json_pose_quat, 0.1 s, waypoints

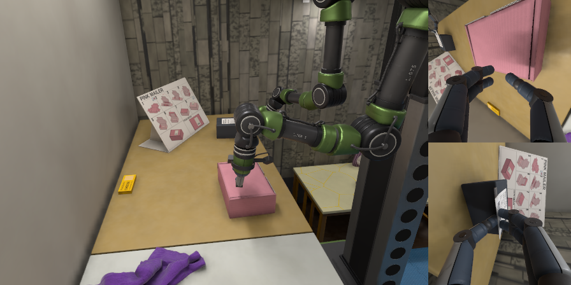R 372 -545 83, 96 -14 -26, 26 -3 97, 0, tips 0 -9 145, 12 5 147, -12 5 147. L 517 95 153, -1 -64 -76, 18 75 -64, 19, tips 0 19 146, 12 -18 147, -12 -18 146. Base. Camera 665 873 643, -9 -90 -43, -99 11 -4
{"right": {"position": [0.372, -0.545, 0.083], "rotation": [0.462, 0.600, 0.519, 0.396], "gripper": 0.000, "thumb": [0.000, -0.009, 0.145], "index": [0.012, 0.005, 0.147], "middle": [-0.012, 0.005, 0.147]}, "left": {"position": [0.517, 0.095, 0.153], "rotation": [0.024, 0.085, 0.935, -0.342], "gripper": 0.019, "thumb": [0.000, 0.019, 0.146], "index": [0.012, -0.018, 0.147], "middle": [-0.012, -0.018, 0.146]}, "base": [0.000, 0.000, 0.000]}

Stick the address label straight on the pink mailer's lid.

{"right": {"position": [0.355, -0.542, 0.108], "rotation": [0.459, 0.599, 0.522, 0.397], "thumb": [0.000, -0.001, 0.142], "index": [0.012, -0.002, 0.143], "middle": [-0.012, -0.002, 0.143]}, "left": {"position": [0.516, 0.095, 0.153], "rotation": [0.025, 0.087, 0.936, -0.341], "gripper": 0.020, "thumb": [0.000, 0.019, 0.145]}}
